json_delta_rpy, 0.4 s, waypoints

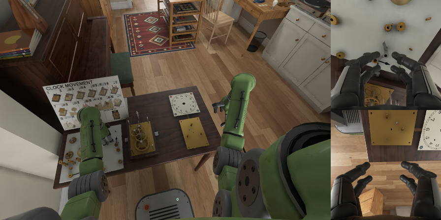R 432 -398 208, 0 0 -100, 100 0 0, 69, tips 18 -43 147, 18 42 147, -18 42 147, -18 -42 146. L 510 244 68, 0 0 -100, 94 33 0, 25, tips 19 20 147, 18 -21 146, -18 -20 146, -18 20 146. Base. Camera 103 -16 861, 55 -12 -82, -21 -98 0

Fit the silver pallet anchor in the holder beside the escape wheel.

{"right": {"position": {"x": 0.0, "y": -0.1, "z": -0.1}, "thumb": {"thumb_x": 0.0, "thumb_y": 0.1, "thumb_z": -0.3}, "index": {"index_x": 0.0, "index_y": 0.3, "index_z": -0.1}, "middle": {"middle_x": 0.0, "middle_y": 0.3, "middle_z": -0.1}, "ring": {"ring_x": 0.0, "ring_y": -0.4, "ring_z": 0.0}}, "left": {"position": {"x": -1.2, "y": -0.8, "z": -0.6}, "grip": 0.18, "thumb": {"thumb_x": 0.0, "thumb_y": -2.5, "thumb_z": 0.0}, "index": {"index_x": 0.0, "index_y": 2.1, "index_z": 0.0}, "middle": {"middle_x": 0.0, "middle_y": 2.4, "middle_z": 0.0}, "ring": {"ring_x": 0.0, "ring_y": -1.9, "ring_z": 0.0}}, "base": {"forward": 0.1, "left": -0.2, "turn_left": 0.0}}
